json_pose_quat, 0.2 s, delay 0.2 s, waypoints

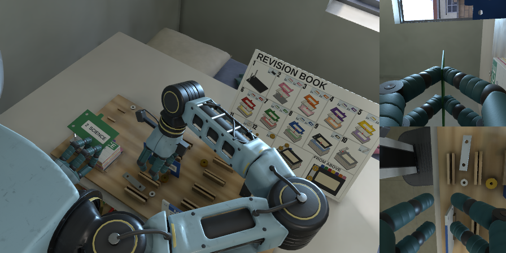R 338 -136 172, -24 14 -96, 96 -10 -26, 17, tips 19 -17 131, 19 16 131, -19 16 131, -19 -17 131. L 339 55 120, 97 -16 19, 19 2 -98, 0, tips 18 5 130, 19 -6 130, -19 -5 130, -19 6 130. Base. Camera -67 -373 897, 60 24 -77, 47 -88 9
{"right": {"position": [0.338, -0.136, 0.172], "rotation": [0.136, -0.742, -0.655, 0.044], "gripper": 0.017, "thumb": [0.019, -0.017, 0.131], "index": [0.019, 0.016, 0.131], "middle": [-0.019, 0.016, 0.131], "ring": [-0.019, -0.017, 0.131]}, "left": {"position": [0.339, 0.055, 0.120], "rotation": [0.512, -0.400, 0.497, -0.575], "gripper": 0.000, "thumb": [0.018, 0.005, 0.130], "index": [0.019, -0.006, 0.130], "middle": [-0.019, -0.005, 0.130], "ring": [-0.019, 0.006, 0.130]}, "base": [0.000, 0.000, 0.000]}

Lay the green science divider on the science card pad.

{"right": {"position": [0.313, -0.216, 0.131], "rotation": [0.010, -0.736, -0.677, 0.005], "index": [0.019, 0.017, 0.131], "middle": [-0.019, 0.017, 0.131]}, "left": {"position": [0.349, 0.061, 0.092], "rotation": [0.481, -0.481, 0.518, -0.518], "gripper": 0.001, "thumb": [0.018, -0.016, 0.117], "index": [0.019, 0.026, 0.107], "middle": [-0.019, 0.029, 0.106], "ring": [-0.019, -0.025, 0.106]}, "base": [0.000, 0.000, -0.001]}
